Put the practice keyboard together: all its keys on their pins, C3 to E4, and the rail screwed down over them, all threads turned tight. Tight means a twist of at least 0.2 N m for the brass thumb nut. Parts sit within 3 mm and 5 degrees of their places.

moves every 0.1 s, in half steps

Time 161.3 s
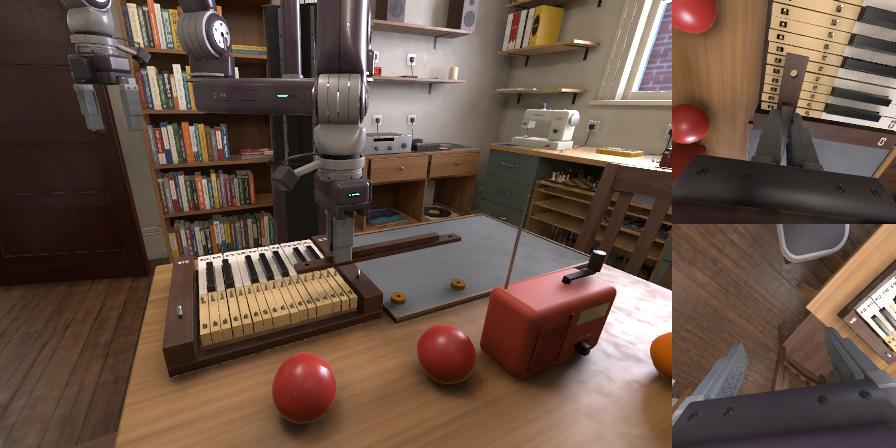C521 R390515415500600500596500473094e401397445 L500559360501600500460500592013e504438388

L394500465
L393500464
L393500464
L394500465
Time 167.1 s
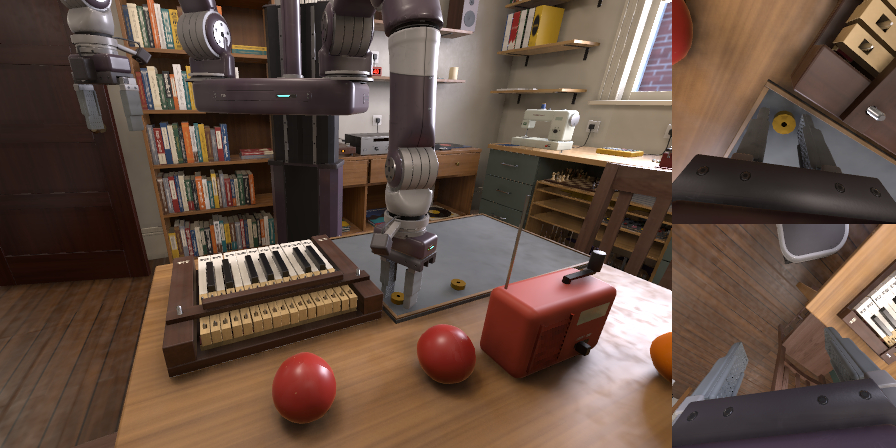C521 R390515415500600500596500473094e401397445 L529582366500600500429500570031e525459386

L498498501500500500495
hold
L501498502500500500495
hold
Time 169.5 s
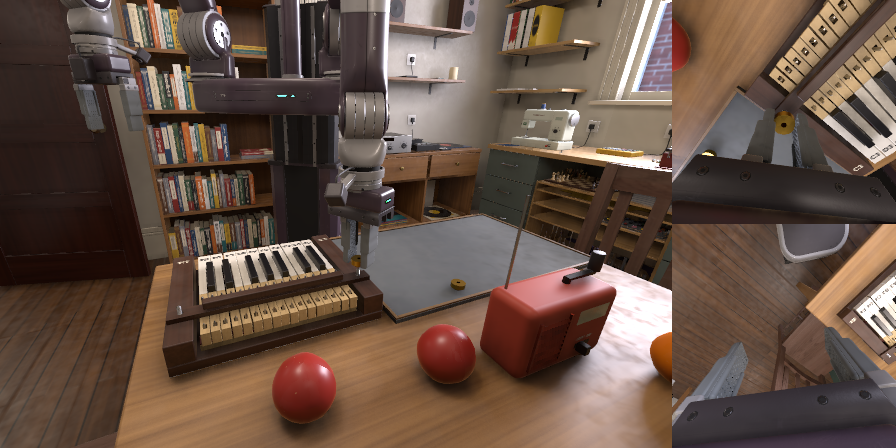C521 R390515415500600500596500473094e401397445 L511565367500600500420500560024e510441388

L500516500
L499514503
L499512503
hold
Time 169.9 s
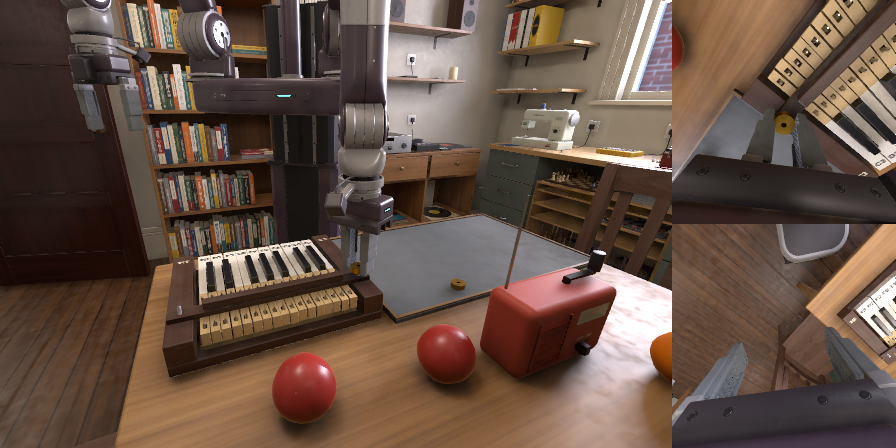C521 R390515415500600500596500473094e401397445 L511568367500600500420500560024e510444387

hold
L501500502500542500500
L501500502500586500500
L501500502500602500500
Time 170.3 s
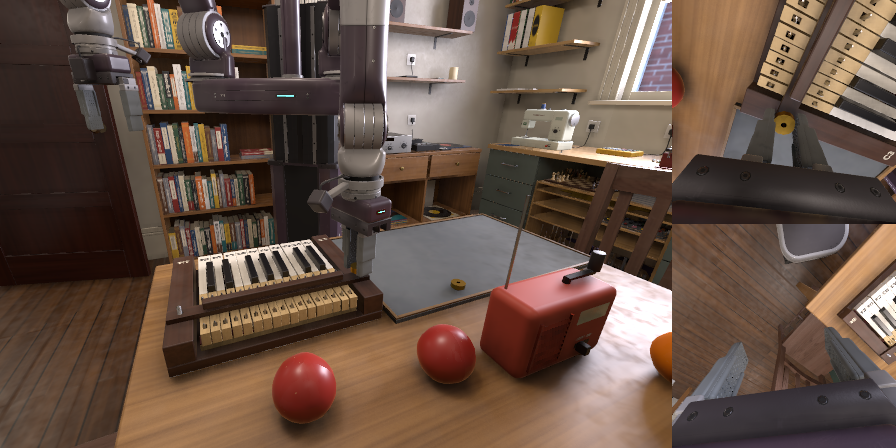C521 R389515415500600500596500473094e401397445 L511568367500600500441500581024e510444387

L501500502500604500500
L501500502501604502500
L501500502501604502500
L501500502500604500500
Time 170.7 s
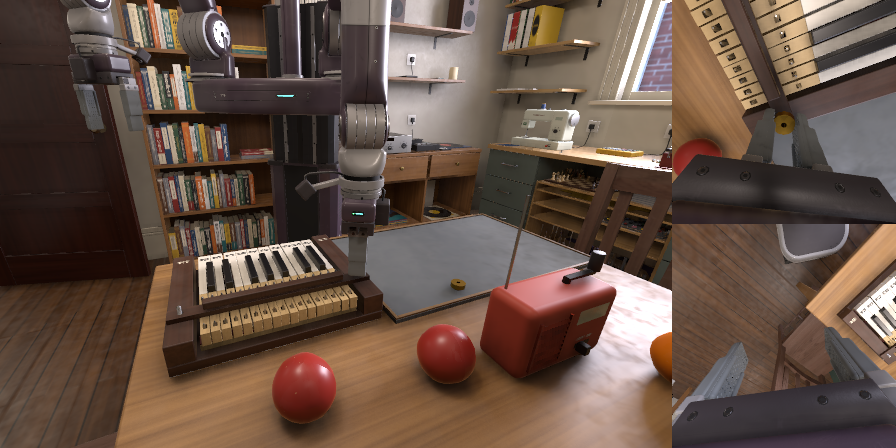C521 R390515415500600500596500473094e401397445 L511568368500600500523500597024e510444386

L500500500500604500500
L500500500500604500500
L500500500500604500500
L500500500500604500500
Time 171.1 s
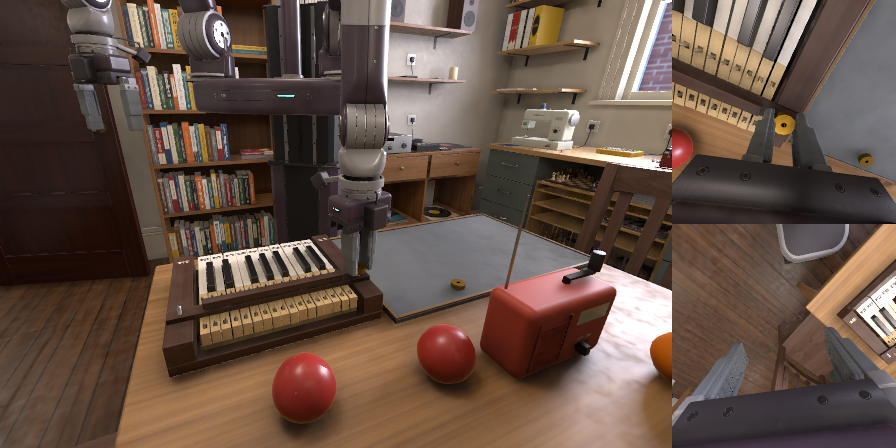C521 R390515415500600500596500473094e401397445 L511568368500600500584500554024e510444386

L500500500500602500500
L500500500500602500500
L500500500500604500500
L500500500500604500500
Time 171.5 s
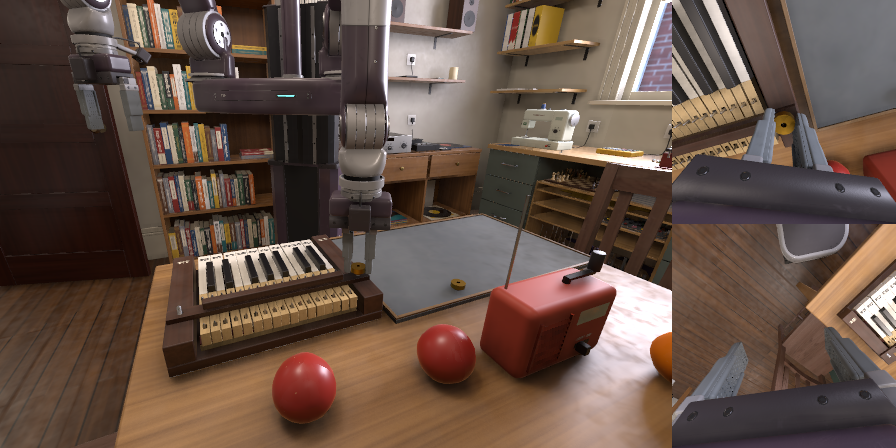C521 R390515415500600500596500473094e401397445 L511568368500600500598500482024e510444386

L500500500500604500500
L500500500500604500500
L500500500500604500500
L500500500500604500500
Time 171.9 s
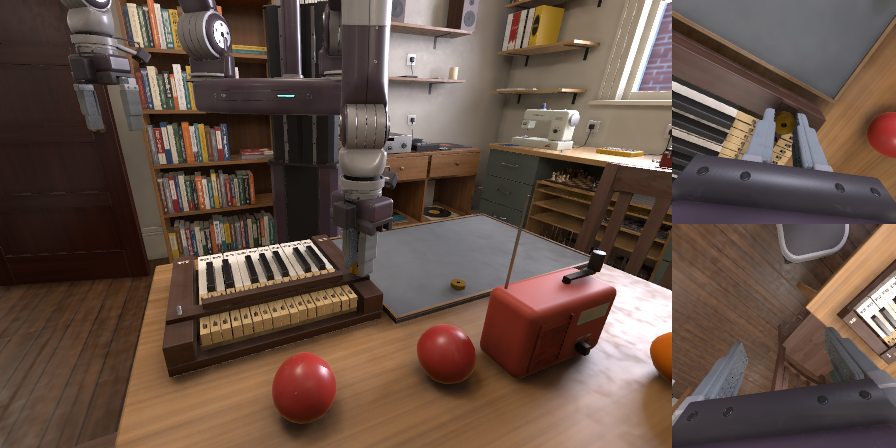C521 R390515415500600500596500473094e401397445 L511568368500600500558500419024e510444386

L498500501500602500500
L498500501502602499500
L498500501502598499500
L498500501500562500500
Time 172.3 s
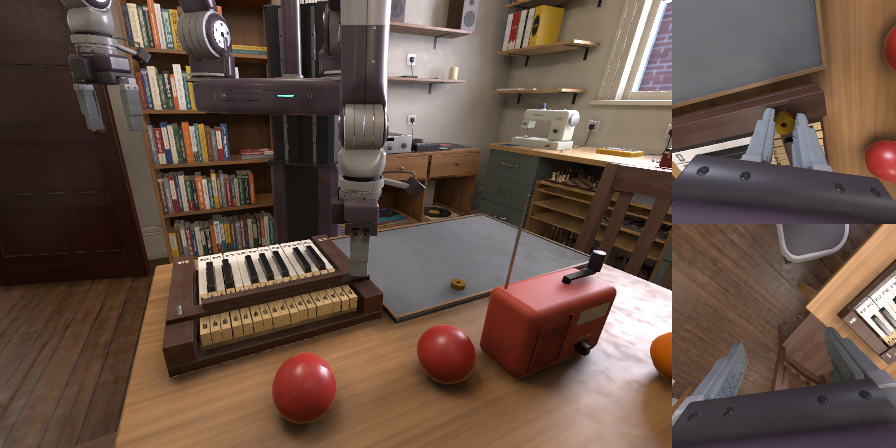C521 R390515415500600500596500473094e401397445 L511568368501600500491500400024e510444385

hold
L498500501500504500500
hold
hold
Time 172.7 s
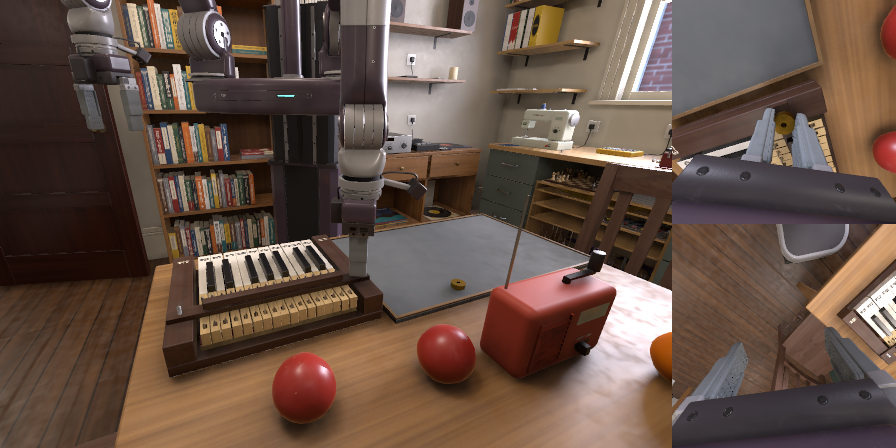C521 R390515415500600500596500473094e401397445 L511568368501600500487500401024e510444385

L498500501500500500510
L498500501500500500508
hold
hold
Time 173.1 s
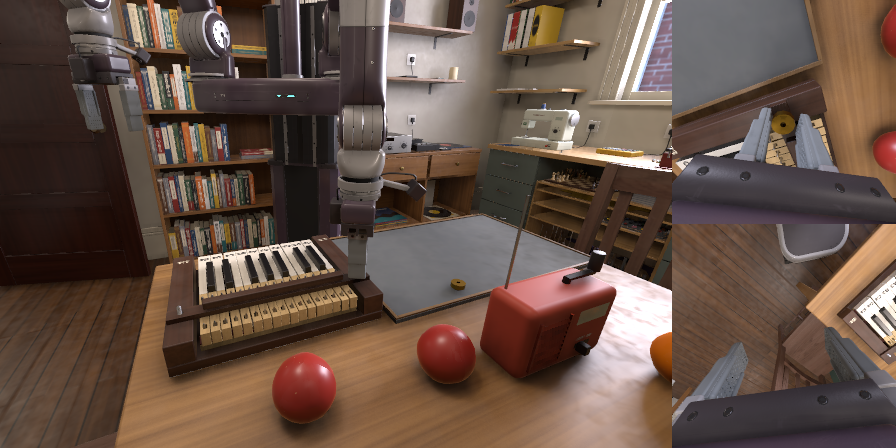C521 R390515415500600500596500473094e401397445 L511569367501600500487500401032e510444385

L501496502500492500500
L501490502500452500500
L501484502498408501500
L499488503498386501500
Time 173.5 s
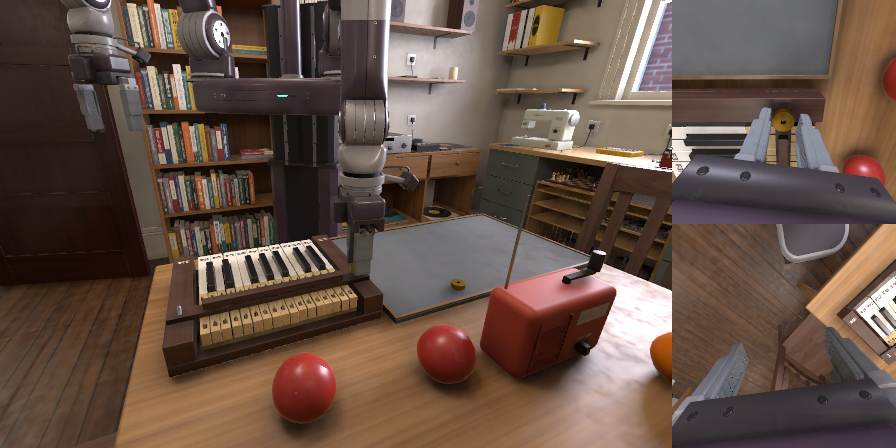C521 R390515415500600500596500473094e401397445 L511566367500600500532499405032e510443386

L499494503500384500500
L501498502500384500500
L500498500500382500500
L501498502500382500500
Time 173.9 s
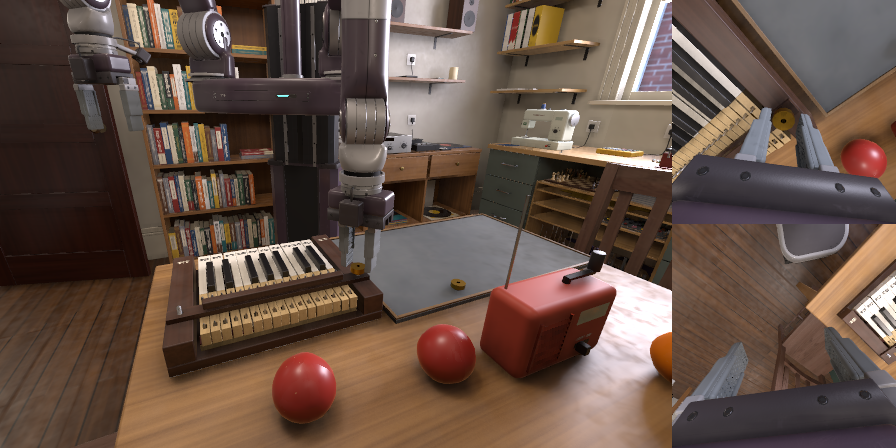C521 R390515415500600500596500473094e401397445 L511566367500600500589500454032e510442386

L499498503500382500500
L499498503500382500500
L501498502499384498500
L501498502499384498500
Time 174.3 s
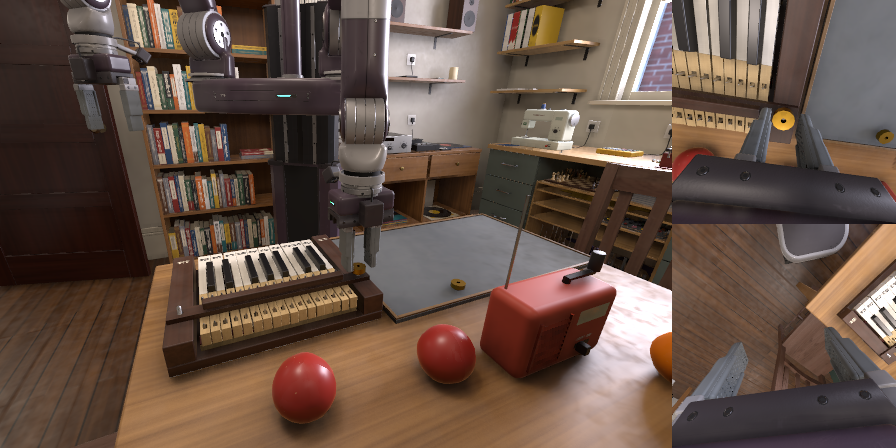C521 R390515415500600500596500473094e401397445 L511566367501600500588499548032e510442387

L499498503500382500500
L499498503498382501500
L501498502498382501500
L501498502500382500500
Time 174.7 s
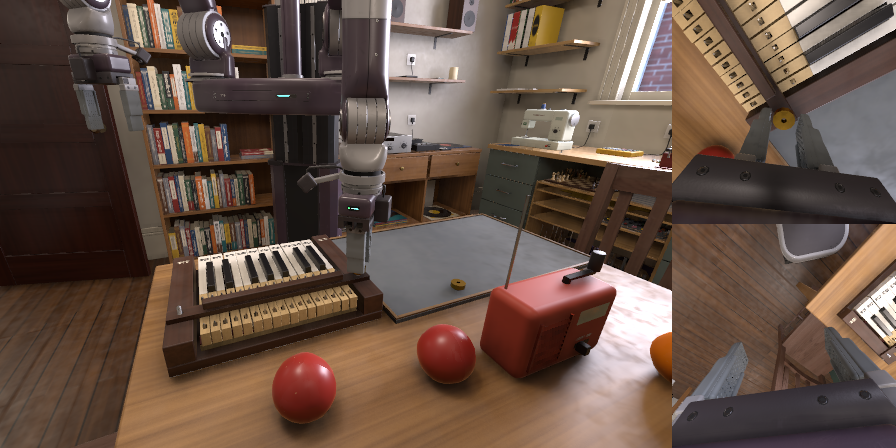C521 R390515415500600500596500473094e401397445 L511566368500600500519500598032e510442387

L501500502500384500500
L499506503499384498500
L499512503499390498500
L498508501500432500500
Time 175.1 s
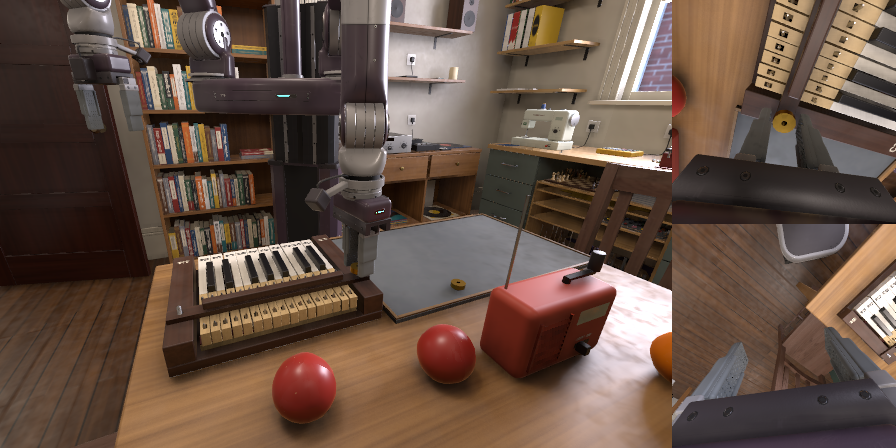C521 R390515415500600500596500473094e401397445 L511568368500600500442500582032e510444387

L501502502500476500500
L501498502
hold
L498498501498500501495
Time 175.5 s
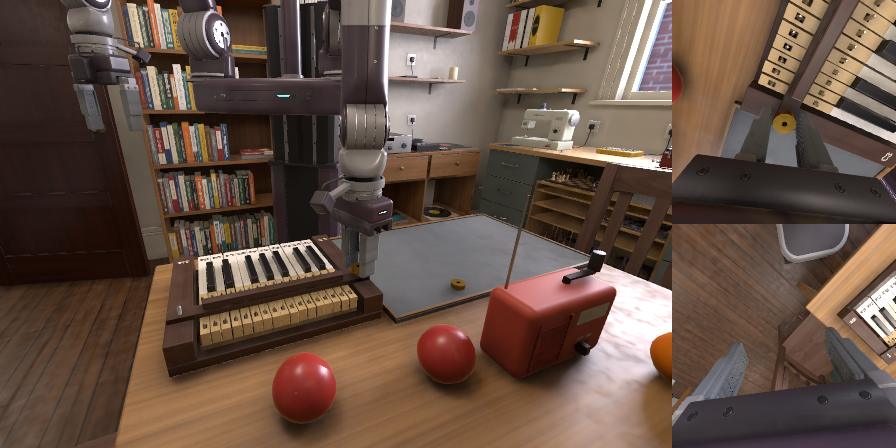C521 R390515415500600500596500473094e401397445 L511568368500600500439500579032e510444387

hold
L501498502500500500495
hold
L501498502500500500495
hold
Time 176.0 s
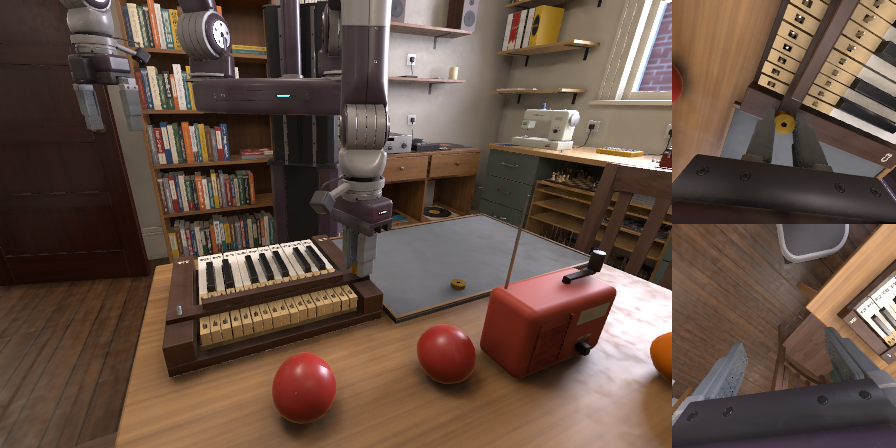C521 R390515415500600500596500473094e401397445 L511568368500600500439500579024e510444387

L501498502500508500500
L501498502500544500500
L501498502500582500500
L501498502500602500500
